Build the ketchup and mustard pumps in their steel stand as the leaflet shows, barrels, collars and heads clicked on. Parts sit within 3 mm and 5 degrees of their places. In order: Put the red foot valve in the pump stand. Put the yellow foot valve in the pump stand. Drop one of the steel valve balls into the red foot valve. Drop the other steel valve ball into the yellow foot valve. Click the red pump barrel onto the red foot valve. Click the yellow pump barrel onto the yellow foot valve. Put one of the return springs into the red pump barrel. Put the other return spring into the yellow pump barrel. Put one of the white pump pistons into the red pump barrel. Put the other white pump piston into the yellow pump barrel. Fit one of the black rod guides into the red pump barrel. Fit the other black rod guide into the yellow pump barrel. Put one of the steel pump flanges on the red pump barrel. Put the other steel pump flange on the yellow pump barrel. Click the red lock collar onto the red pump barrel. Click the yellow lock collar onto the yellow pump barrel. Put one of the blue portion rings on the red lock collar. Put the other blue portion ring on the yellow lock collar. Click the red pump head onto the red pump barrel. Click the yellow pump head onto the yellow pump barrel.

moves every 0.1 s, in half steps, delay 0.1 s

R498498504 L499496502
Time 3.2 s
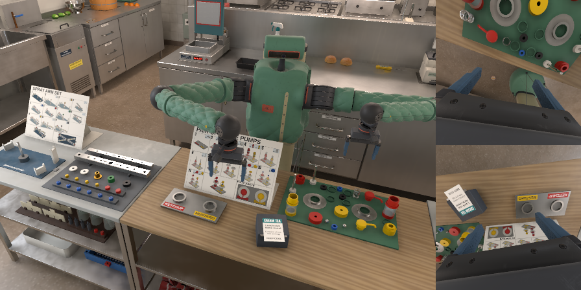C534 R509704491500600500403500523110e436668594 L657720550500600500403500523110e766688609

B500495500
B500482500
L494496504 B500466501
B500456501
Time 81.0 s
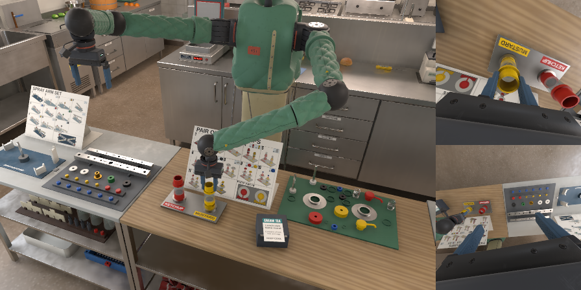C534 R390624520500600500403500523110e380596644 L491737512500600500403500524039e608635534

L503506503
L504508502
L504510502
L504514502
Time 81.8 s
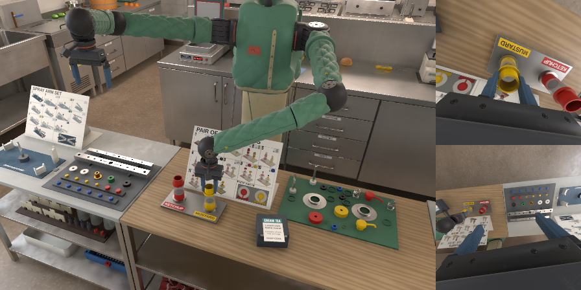C534 R390624520500600500403500523110e380596644 L491739512500600500403500524039e608637534

hold
L503514503
hold
hold
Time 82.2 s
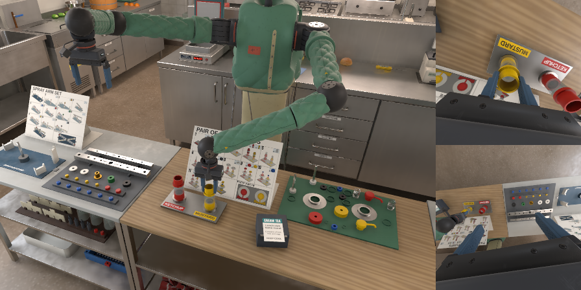C534 R390624520500600500403500523110e381596644 L491739512500600500403500524039e608638535

L504506502
L504498502
L504494502e484504502
L503490503e482498501
L503488503e484504502
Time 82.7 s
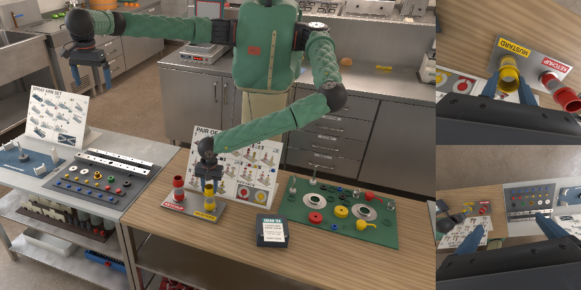C534 R390624519500600500403500523110e380596644 L491739512500600501403500524039e608637534

Le486510503
hold
hold
hold
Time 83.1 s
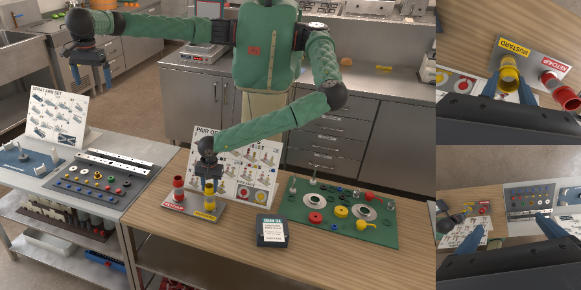C534 R390624520500600500403500523110e380596644 L491738512500600500403500524039e608636534

L502502501
L502506501500500500513
hold
hold
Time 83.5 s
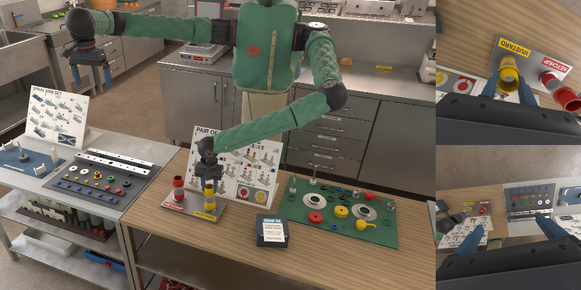C534 R390624520500600500403500523110e380596644 L491739512500600500403500524039e608637534

hold
hold
hold
L503478503
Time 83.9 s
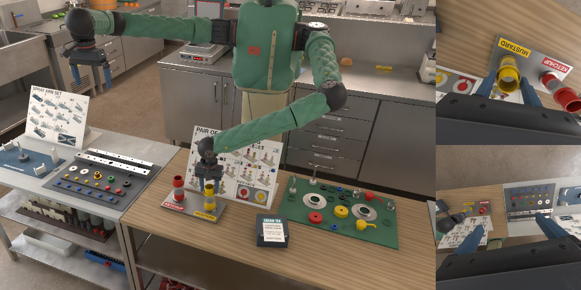C534 R390624520500600500403500523110e380596644 L491739512500600500403500524052e608637534

L506458502
L520436499
L540432497500500500492e530468495
L568440491e550468494
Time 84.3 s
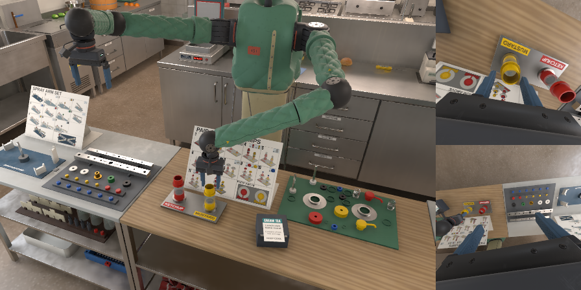C534 R390624520500600500403500523110e380596644 L494731512500600500403500524052e611633534

L591458487e572480497
L607482487e580494500
L613500488e585502504
L616508486e588506507
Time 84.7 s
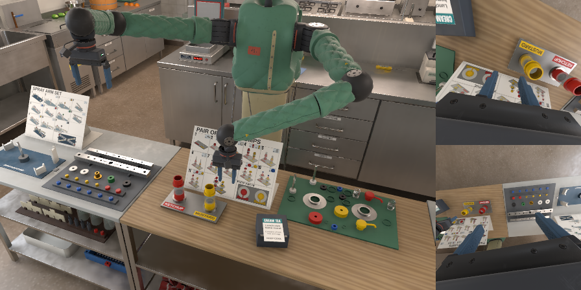C534 R390624520500600500403500523110e380597644 L512724509500600500403500524044e628626533

Re508500480 L614510486e582508510
L614510486e583508514
L613508488e579508517
L613512492e580508520
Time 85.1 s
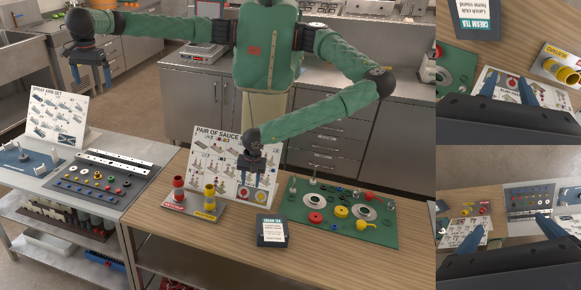C534 R390624520500600500403500523110e380596644 L536726506500600500403500524044e649624536

L614510490e577506523
Re510508476 L613512492e578510525
L611506493e575506528
L616514497e576508531
